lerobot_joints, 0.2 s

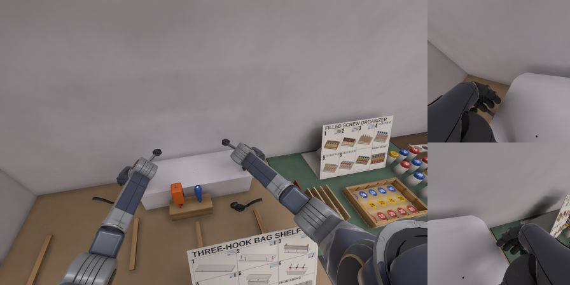R joints 29 41 -62 58 -6 -71 85, 608 -294 1015, 10 -4 -99, 58 -81 9, 68, tips 15 7 125, 21 90 125, 4 90 125, -13 91 121, -27 91 108. L joints 8 34 -31 57 -24 -74 81, 606 233 1015, 9 4 -100, -58 -81 -9, 67, tips 14 -9 125, 21 -91 125, 4 -91 125, -12 -91 121, -27 -91 109. Torso joints 843. Base. Camera 102 -15 1708, 69 -14 -71, -20 -98 0
{"right_j1.pos": 29.1, "right_j2.pos": 41.2, "right_j3.pos": -62.1, "right_j4.pos": 58.0, "right_j5.pos": -5.9, "right_j6.pos": -71.4, "right_j7.pos": 85.1, "right_grip.pos": 71, "right_thumb_x.pos": 15.1, "right_thumb_y.pos": 7.1, "right_thumb_z.pos": 124.9, "right_index_x.pos": 21.0, "right_index_y.pos": 90.2, "right_index_z.pos": 125.3, "right_middle_x.pos": 3.8, "right_middle_y.pos": 90.3, "right_middle_z.pos": 125.2, "right_ring_x.pos": -12.7, "right_ring_y.pos": 90.9, "right_ring_z.pos": 121.2, "right_little_x.pos": -27.3, "right_little_y.pos": 91.4, "right_little_z.pos": 108.4, "left_j1.pos": 7.5, "left_j2.pos": 34.1, "left_j3.pos": -31.4, "left_j4.pos": 56.6, "left_j5.pos": -23.6, "left_j6.pos": -74.0, "left_j7.pos": 80.5, "left_grip.pos": 70, "left_thumb_x.pos": 14.1, "left_thumb_y.pos": -8.8, "left_thumb_z.pos": 124.5, "left_index_x.pos": 21.2, "left_index_y.pos": -90.6, "left_index_z.pos": 125.4, "left_middle_x.pos": 4.4, "left_middle_y.pos": -90.9, "left_middle_z.pos": 125.0, "left_ring_x.pos": -12.3, "left_ring_y.pos": -90.7, "left_ring_z.pos": 121.3, "left_little_x.pos": -27.3, "left_little_y.pos": -91.2, "left_little_z.pos": 108.5, "t1.pos": 843.3, "forward.pos": 0.0, "left.pos": 0.0, "turn_left.pos": 0.0}

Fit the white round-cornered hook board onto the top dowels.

{"right_j1.pos": 31.1, "right_j2.pos": 40.1, "right_j3.pos": -64.5, "right_j4.pos": 62.7, "right_j5.pos": -8.1, "right_j6.pos": -75.1, "right_j7.pos": 85.5, "right_grip.pos": 91, "right_thumb_x.pos": 11.1, "right_thumb_y.pos": -12.9, "right_thumb_z.pos": 121.9, "right_index_x.pos": 20.9, "right_index_y.pos": 90.1, "right_index_z.pos": 125.2, "right_middle_x.pos": 3.8, "right_middle_y.pos": 90.5, "right_middle_z.pos": 125.2, "right_ring_x.pos": -12.7, "right_ring_y.pos": 91.1, "right_ring_z.pos": 121.2, "right_little_x.pos": -27.6, "right_little_y.pos": 93.2, "right_little_z.pos": 108.4, "left_j1.pos": 7.4, "left_j2.pos": 32.8, "left_j3.pos": -32.6, "left_j4.pos": 59.7, "left_j5.pos": -25.7, "left_j6.pos": -77.0, "left_j7.pos": 81.1, "left_grip.pos": 92, "left_thumb_x.pos": 18.1, "left_thumb_y.pos": 13.2, "left_thumb_z.pos": 122.5, "left_index_x.pos": 20.6, "left_index_y.pos": -90.2, "left_index_z.pos": 125.3, "left_middle_x.pos": 4.4, "left_middle_y.pos": -91.0, "left_middle_z.pos": 124.9, "left_ring_x.pos": -12.2, "left_ring_y.pos": -90.9, "left_ring_z.pos": 121.3, "left_little_x.pos": -27.7, "left_little_y.pos": -92.3, "left_little_z.pos": 107.8, "t1.pos": 841.4, "forward.pos": 0.0, "left.pos": 0.0, "turn_left.pos": 0.0}
